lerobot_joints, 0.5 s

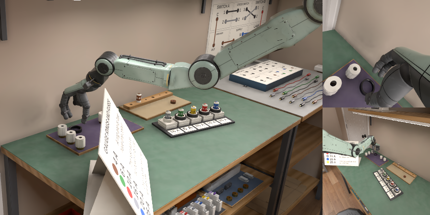R joints -16 44 48 -10 -56 17, 832 199 71, 0 0 -100, 100 3 0, 56, tips 20 18 148, 31 93 150, 8 93 150, -13 48 80. Torso joints 724. Base. Camera -130 1282 723, 45 -81 -38, -86 -51 8
{"j1.pos": -15.7, "j2.pos": 44.5, "j3.pos": 47.7, "j4.pos": -10.1, "j5.pos": -56.4, "j6.pos": 16.7, "grip.pos": 48, "thumb_x.pos": 19.9, "thumb_y.pos": 18.3, "thumb_z.pos": 148.4, "index_x.pos": 30.9, "index_y.pos": 93.0, "index_z.pos": 150.0, "middle_x.pos": 8.1, "middle_y.pos": 93.2, "middle_z.pos": 149.9, "ring_x.pos": -13.5, "ring_y.pos": 48.3, "ring_z.pos": 79.8, "t1.pos": 724.3, "forward.pos": 0.0, "left.pos": 0.0, "turn_left.pos": 0.0}

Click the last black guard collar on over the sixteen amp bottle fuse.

{"j1.pos": -15.4, "j2.pos": 46.9, "j3.pos": 35.8, "j4.pos": -11.3, "j5.pos": -47.1, "j6.pos": 18.6, "grip.pos": 48, "thumb_x.pos": 19.9, "thumb_y.pos": 17.6, "thumb_z.pos": 148.2, "index_x.pos": 31.1, "index_y.pos": 93.7, "index_z.pos": 150.0, "middle_x.pos": 8.1, "middle_y.pos": 93.1, "middle_z.pos": 149.9, "ring_x.pos": -13.4, "ring_y.pos": 48.8, "ring_z.pos": 79.7, "t1.pos": 724.4, "forward.pos": 0.0, "left.pos": 0.0, "turn_left.pos": 0.0}
